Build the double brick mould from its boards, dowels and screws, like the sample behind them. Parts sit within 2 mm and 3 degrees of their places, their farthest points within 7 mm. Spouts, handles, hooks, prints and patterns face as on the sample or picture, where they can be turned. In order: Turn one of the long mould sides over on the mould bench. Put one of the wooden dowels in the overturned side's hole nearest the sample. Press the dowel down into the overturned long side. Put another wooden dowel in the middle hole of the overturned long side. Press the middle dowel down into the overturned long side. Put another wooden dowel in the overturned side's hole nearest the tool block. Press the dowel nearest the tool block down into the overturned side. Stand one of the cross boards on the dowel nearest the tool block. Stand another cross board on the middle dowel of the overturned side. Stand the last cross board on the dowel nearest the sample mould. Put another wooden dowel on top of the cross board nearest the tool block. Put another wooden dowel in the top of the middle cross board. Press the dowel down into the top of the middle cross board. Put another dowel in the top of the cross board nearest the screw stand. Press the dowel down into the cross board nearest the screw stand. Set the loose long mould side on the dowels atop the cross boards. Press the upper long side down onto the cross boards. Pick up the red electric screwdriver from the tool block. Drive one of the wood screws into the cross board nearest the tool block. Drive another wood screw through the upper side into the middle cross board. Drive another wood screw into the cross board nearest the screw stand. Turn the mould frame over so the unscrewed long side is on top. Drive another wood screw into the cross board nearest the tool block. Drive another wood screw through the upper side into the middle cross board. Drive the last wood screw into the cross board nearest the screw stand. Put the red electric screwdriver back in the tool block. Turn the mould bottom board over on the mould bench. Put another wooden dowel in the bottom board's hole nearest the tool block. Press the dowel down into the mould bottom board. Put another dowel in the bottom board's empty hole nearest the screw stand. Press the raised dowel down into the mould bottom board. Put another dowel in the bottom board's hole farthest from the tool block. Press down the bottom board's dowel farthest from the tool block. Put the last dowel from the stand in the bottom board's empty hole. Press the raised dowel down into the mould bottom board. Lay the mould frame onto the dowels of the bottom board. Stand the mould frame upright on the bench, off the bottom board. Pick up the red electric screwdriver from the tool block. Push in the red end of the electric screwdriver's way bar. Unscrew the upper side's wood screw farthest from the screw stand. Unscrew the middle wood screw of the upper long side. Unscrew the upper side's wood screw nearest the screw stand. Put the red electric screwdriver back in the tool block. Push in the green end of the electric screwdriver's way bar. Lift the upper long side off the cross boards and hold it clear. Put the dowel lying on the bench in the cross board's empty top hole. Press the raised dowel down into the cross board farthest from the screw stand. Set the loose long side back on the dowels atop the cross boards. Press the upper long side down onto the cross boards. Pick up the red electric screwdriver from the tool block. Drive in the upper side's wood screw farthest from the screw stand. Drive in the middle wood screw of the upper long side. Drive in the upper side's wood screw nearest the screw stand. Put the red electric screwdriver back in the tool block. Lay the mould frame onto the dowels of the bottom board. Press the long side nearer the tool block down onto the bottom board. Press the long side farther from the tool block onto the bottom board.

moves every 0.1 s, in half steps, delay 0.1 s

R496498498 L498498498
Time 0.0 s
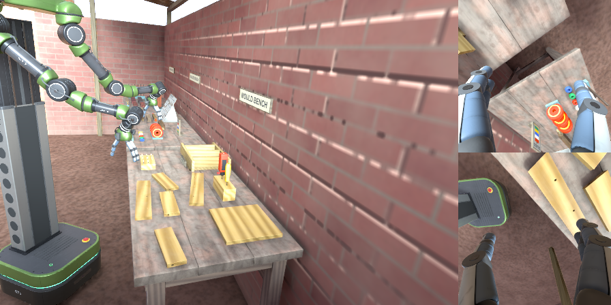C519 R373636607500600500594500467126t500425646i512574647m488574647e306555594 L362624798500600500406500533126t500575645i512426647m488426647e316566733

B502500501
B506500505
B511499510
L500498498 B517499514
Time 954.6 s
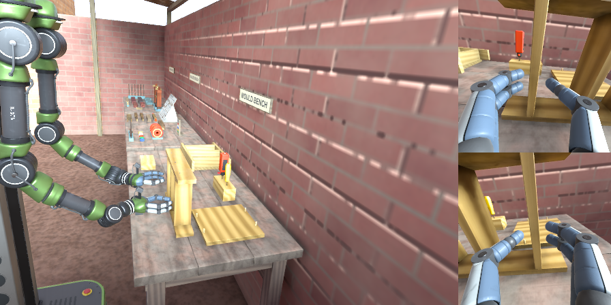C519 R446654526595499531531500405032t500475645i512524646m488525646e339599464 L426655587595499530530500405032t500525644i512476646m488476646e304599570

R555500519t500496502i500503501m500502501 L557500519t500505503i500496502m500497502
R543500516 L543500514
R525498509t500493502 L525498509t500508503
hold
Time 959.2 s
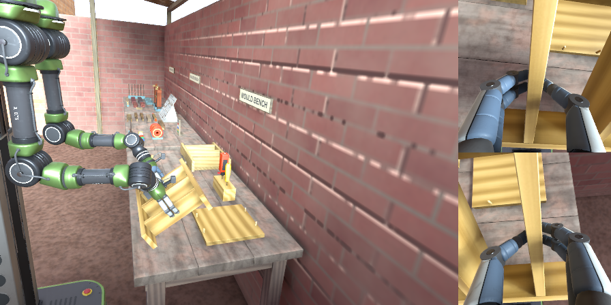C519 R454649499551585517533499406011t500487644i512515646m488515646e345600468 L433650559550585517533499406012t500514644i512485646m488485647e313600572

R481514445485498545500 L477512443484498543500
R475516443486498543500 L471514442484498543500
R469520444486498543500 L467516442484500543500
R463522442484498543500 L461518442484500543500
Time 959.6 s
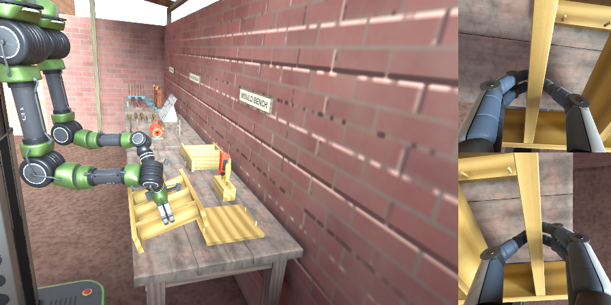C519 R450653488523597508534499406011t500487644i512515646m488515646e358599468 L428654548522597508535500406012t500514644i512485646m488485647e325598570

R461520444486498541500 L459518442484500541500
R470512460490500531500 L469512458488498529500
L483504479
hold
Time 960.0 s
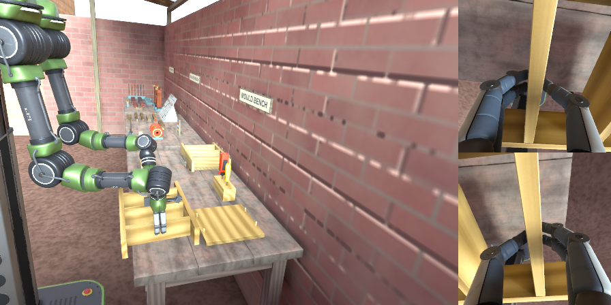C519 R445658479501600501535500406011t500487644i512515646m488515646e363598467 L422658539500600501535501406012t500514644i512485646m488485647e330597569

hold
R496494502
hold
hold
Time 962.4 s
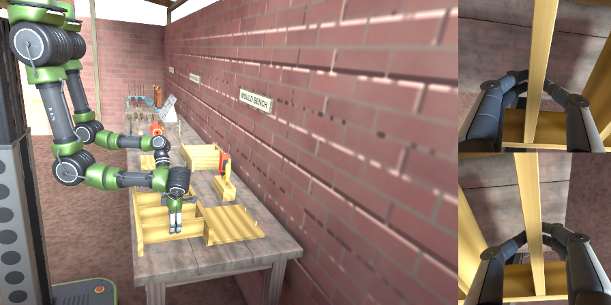C519 R458658484500600500534500406011t500487644i512515646m488515646e378598472 L436658544500600500535500406012t500514644i512486646m488485647e345597574

B507500500
B506500499
B505500500
B504500500
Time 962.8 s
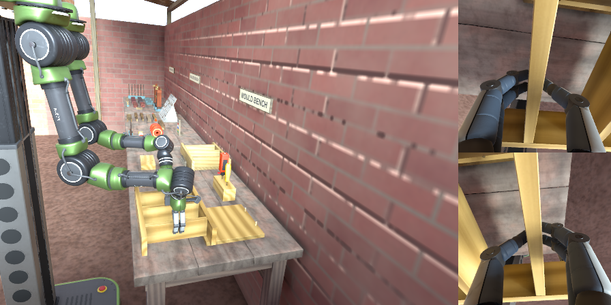C519 R461658485500600500534500406011t500487644i512515646m488515646e380598473 L439658545500600500535500406012t500514644i512486646m488485647e348597575

hold
Rt500528484i500472486
B500500500
hold
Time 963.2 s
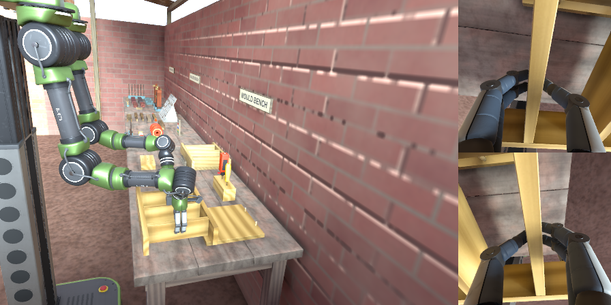C519 R462658485500600500534500406011t500487644i512515646m488515646e381598474 L440658545500600500535500406012t500514644i512486646m488485647e349597576

B501500500
hold
B502500500
B502500500
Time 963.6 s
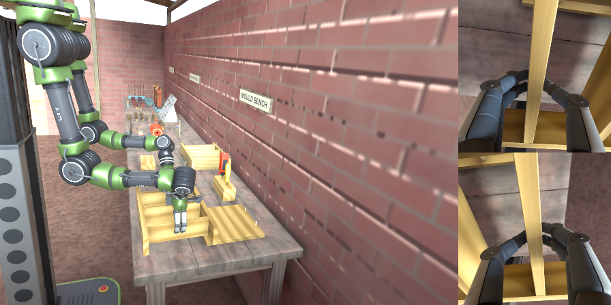C519 R462658485500600500534500406011t500487644i512515646m488515646e382598474 L440658545500600500535500406012t500514644i512486646m488485647e349597576

B503500500
B503500500
B503500500
B503500500
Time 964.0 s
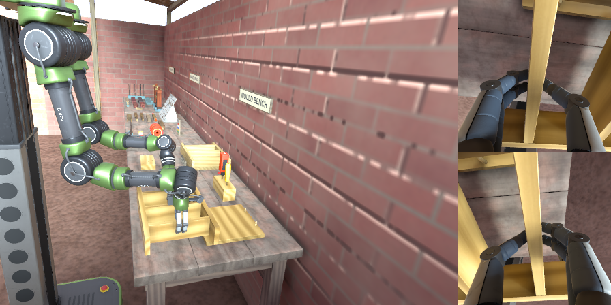C519 R464658486500600500534500406011t500487644i512515646m488515646e383598474 L442658546500600500535500406012t500514644i512486646m488485647e350597576

B503500500
B504500500
B504501500
B504501499
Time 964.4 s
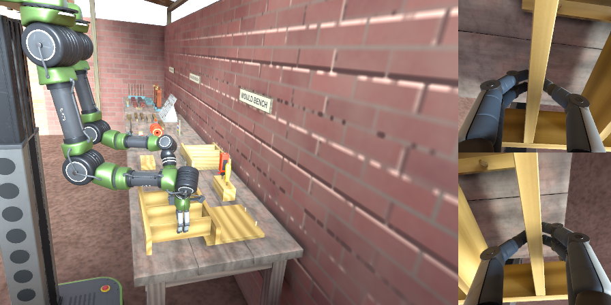C519 R465658486500600500534500406011t500487644i512515646m488515646e384598475 L443658546500600500535500406012t500514644i512486646m488485647e351597576

B504500499
B505500500
B505500500
B505500500
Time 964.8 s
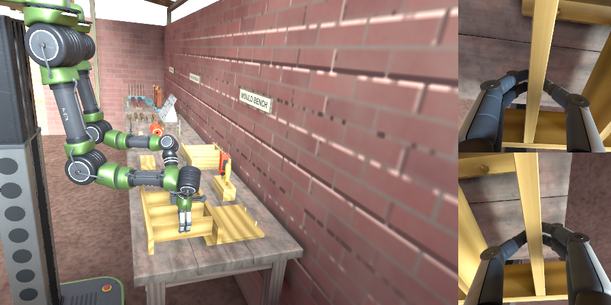C519 R467658487500600500534500406011t500487644i512515646m488515646e386598476 L445658547500600500535500406012t500514644i512486646m488485647e353597577

B505500500
B505500500
B505500500
B506500500
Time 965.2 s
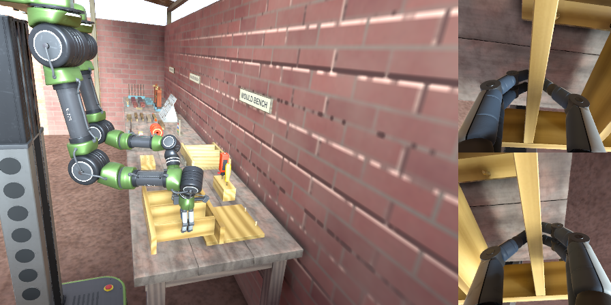C519 R469658488500600500534500406011t500487644i512515646m488515646e388598476 L447658547500600500535500406012t500514644i512486646m488485647e355597578

B506500500
B506500499
B505500500
B505500500
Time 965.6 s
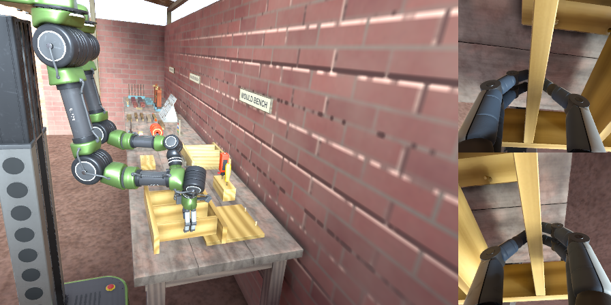C519 R471658488500600500534500406011t500487644i512515646m488515646e391598477 L449658548500600500534500406012t500514644i512486646m488485647e358597579

B505500500
Lt500471484i500527486m500529485 B506500499
B505501500
B505501500
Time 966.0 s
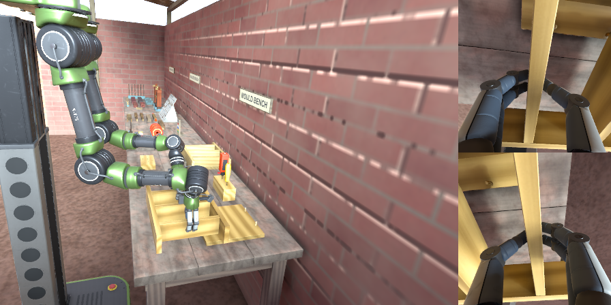C519 R473658489500600500534500406011t500487644i512515646m488515646e392598478 L451658549500600500534500406012t500514644i512486646m488485647e360597580

B505500500
B505500500
B504500500
B504500500
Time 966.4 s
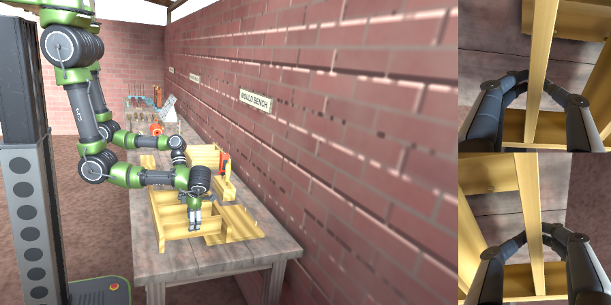C519 R475658490500600500534500406011t500487644i512515646m488515646e394598479 L453658550500600500534500406012t500514644i512486646m488486647e362597580

B504500500
B504500500
B504500499
B503500500
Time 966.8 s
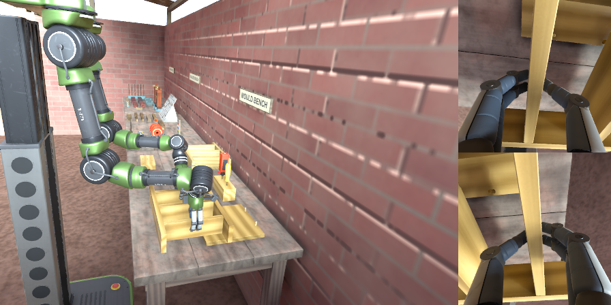C519 R476658490500600500534500406011t500487644i512515646m488515646e396598479 L455658550500600500534500406012t500514644i512486646m488486647e363597581

B503500500
B503500500
hold
B501500500
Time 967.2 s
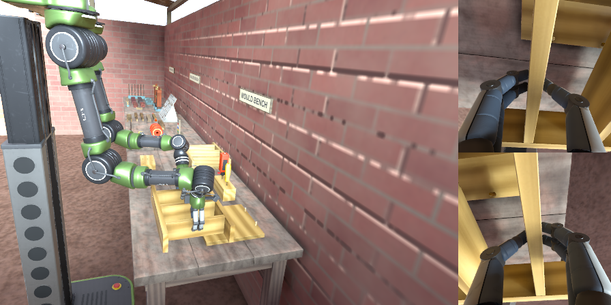C519 R478658491500600500534500406011t500487644i512515646m488515646e397598480 L456658551500600500534500406012t500514644i512486646m488486647e365597581

B501500500
B502500500
hold
hold
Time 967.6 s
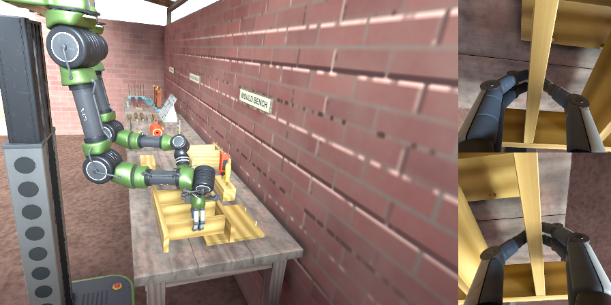C519 R478658491500600500534500406011t500487644i512515646m488515646e398598480 L456658551500600500534500406012t500514644i512486646m488486647e365597582

hold
B501500500
B502500500
B504500500
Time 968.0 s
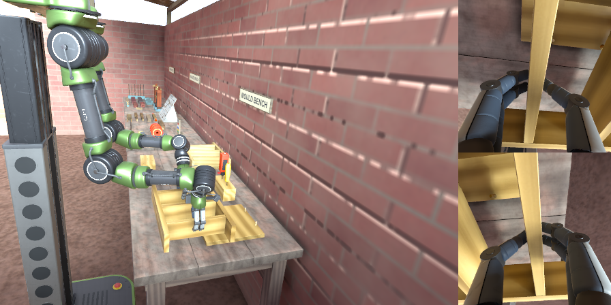C519 R479658491500600500534500406011t500487644i512515646m488515646e398598480 L457658551500600500534500406012t500514644i512486646m488486647e366597582

B505500500
B506500500
B507500499
B508501499
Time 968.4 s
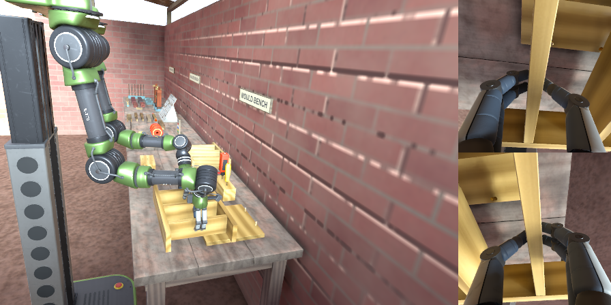C519 R480658492500600500534500406011t500487644i512515646m488515646e400598481 L459658552500600500534500406012t500514644i512486646m488486647e367597582

B509501500
B509500500
B510500500
B510500499
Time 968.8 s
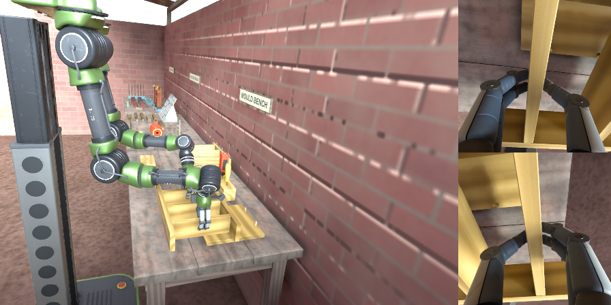C519 R484658493500600500534500406011t500487644i512515646m488515646e403598482 L462658553500600500534500406012t500514644i512486646m488486647e371597584

B510500499
Rt500527485i500472485m500472485 B510500500
B511500500
B511500500
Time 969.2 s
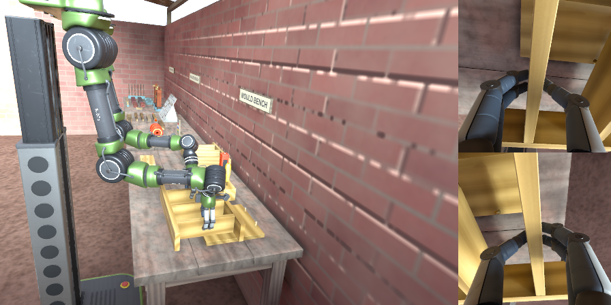C519 R488658494500600500533500406011t500487644i512515646m488515646e407598483 L466658554500600500534500406012t500514644i512486646m488486647e375597585

B510501500
B509501500
B509500499
B508500499
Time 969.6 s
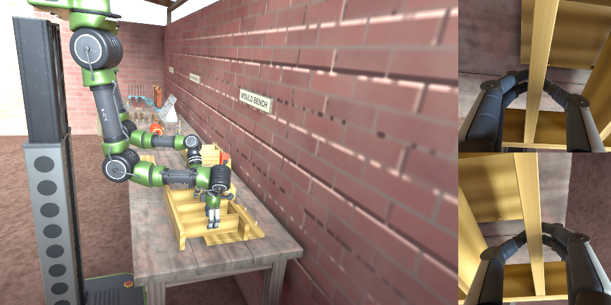C519 R492658496500600500533500406011t500486644i512515646m488515646e411598485 L471658556500600500534500406012t500514644i512486646m488486647e379597587

B507500500
B506500500
B506500500
B505500500
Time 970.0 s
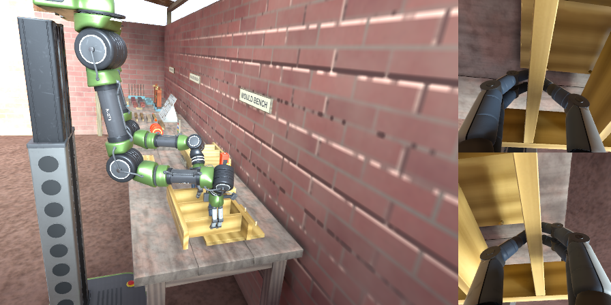C519 R495658497500600500533500406011t500486644i512515646m488515646e414598486 L474658557500600500534500406012t500514644i512486646m488486647e382597588

hold
B501500500
hold
B501500500
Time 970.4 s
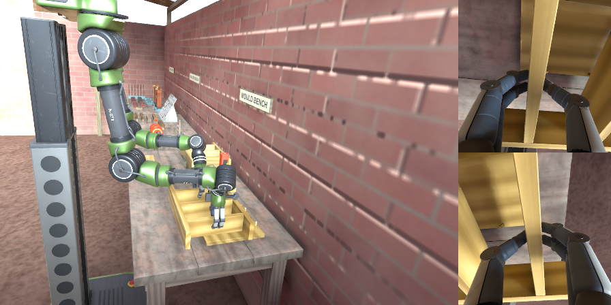C519 R497658497500600500533500406011t500486644i512515646m488515646e416598486 L475658557500600500534500406012t500514644i512486646m488486647e383597588

hold
B502500500
B502500500
B503500499
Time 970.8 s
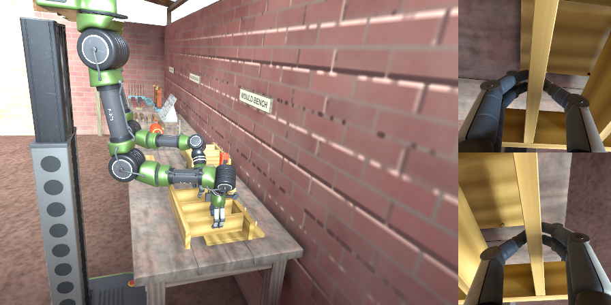C519 R497658497500600500533500406011t500486644i512515646m488515646e416598486 L475658557500600500534500406012t500514644i512486646m488486647e384597588

B503500499
B504500500
B504500500
Lt500472484i500528485 B505500500
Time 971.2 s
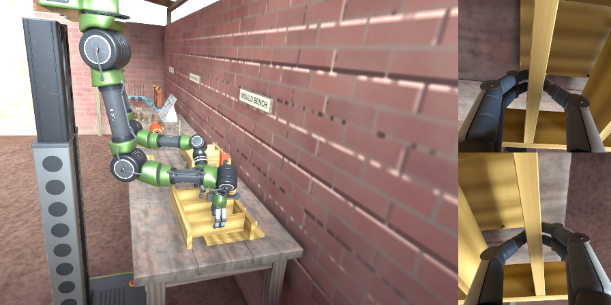C519 R498658498500600500533500406011t500486644i512515646m488515646e417598487 L477658558500600500534500406012t500514644i512486646m488486647e385597589

B505501500
B505501500
B505500500
B505500500
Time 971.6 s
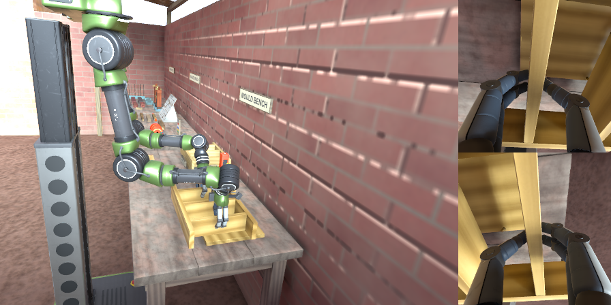C519 R500658498500600500533500406011t500486644i512515646m488515646e419598488 L479658558500600500534500406012t500514644i512486646m488486647e387597590

B505500500
B505500500
B505500500
B505500499
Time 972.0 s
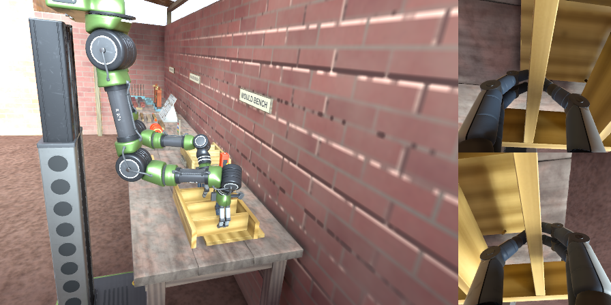C519 R502658499500600500533500406011t500486644i512515646m488515646e422598489 L481658559500600500534500406012t500514644i512486646m488486647e390597591

B505500499
B505500500
B505500500
B504500500
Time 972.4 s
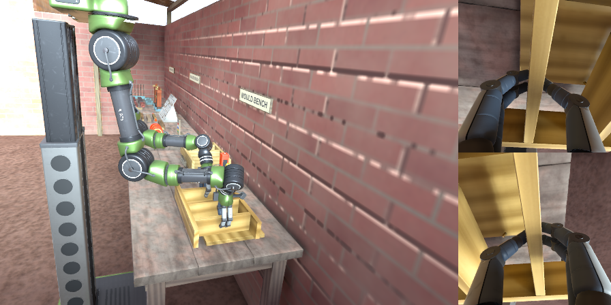C519 R504658500500600500533500406011t500486644i512515646m488515646e423598489 L483658560500600500534500406012t500514644i512486646m488486647e391597591

B503500500
B503500500
hold
B502500500
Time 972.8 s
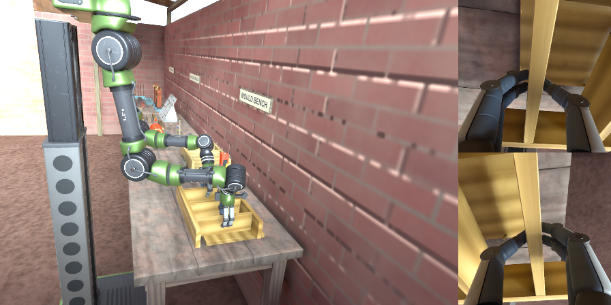C519 R505658500500600500533500406011t500486644i512515646m488515646e425598490 L484658560500600500534500406012t500514644i512486646m488486647e393597592

hold
hold
hold
hold
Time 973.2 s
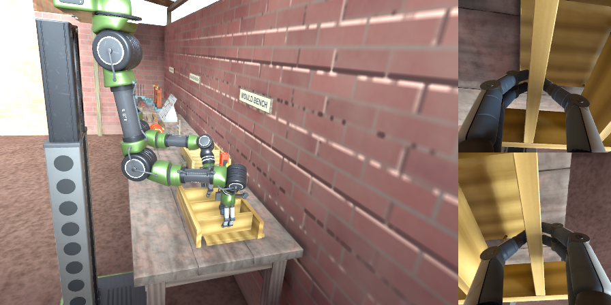C519 R506658500500600500533500406011t500486644i512515646m488515646e425598490 L485658560500600500534500406012t500514644i512486646m488486647e393597592

R492508498 L494508498500500500500
R490520497500502500500 L492520498500502500500
R490520497 L492520498
hold
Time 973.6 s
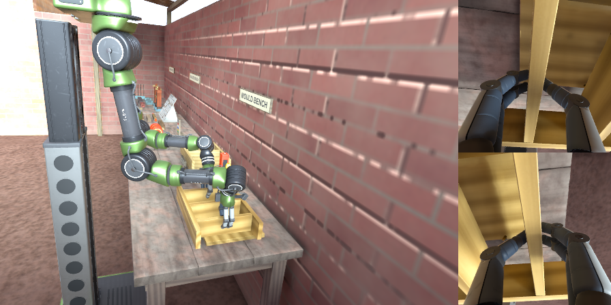C519 R505660500500600500533500406011t500486644i512515646m488515646e425598490 L484660560499600500533501406012t500514644i512486646m488486647e393597592

L496498500
hold
hold
hold
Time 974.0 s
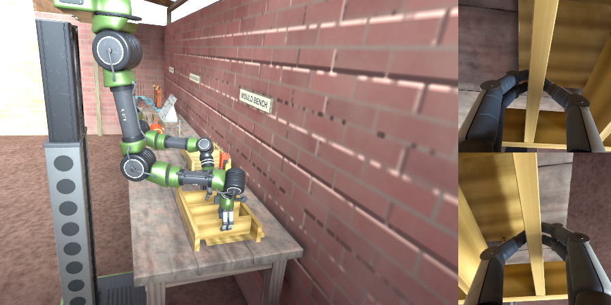C519 R505662500500600500532500405011t500486644i512515646m488515646e424598490 L484662560499600500533501405012t500514645i512486646m488486647e393597592

hold
R496492502
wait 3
R515496521 L515496519
R536498540 L534498538498498500500
R553500555500498500500 L553500555
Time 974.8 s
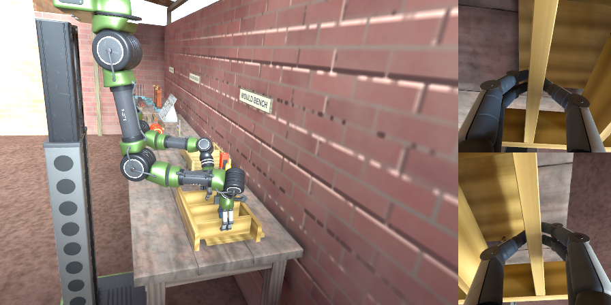C519 R505662500500600500532500405011t500486644i512515646m488515646e425598490 L484662561499600500533501405012t500514644i512486646m488486647e394597592

R560500561 L558502559
R553502555 L553504555
R543504546 L543506544
R526510529500500498500 L526510529
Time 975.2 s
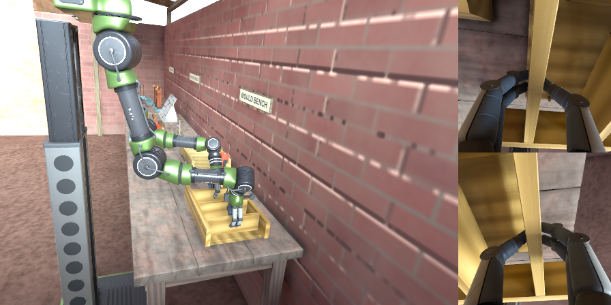C519 R517663511499600500533500406011t500486644i512515646m488515646e437595492 L495664571499600500533500406012t500514644i512486646m488486647e405594594

R511514513 L511514513
R502512506 L500514504
R498510502 L496512500500500498500
R498506500 L498508500
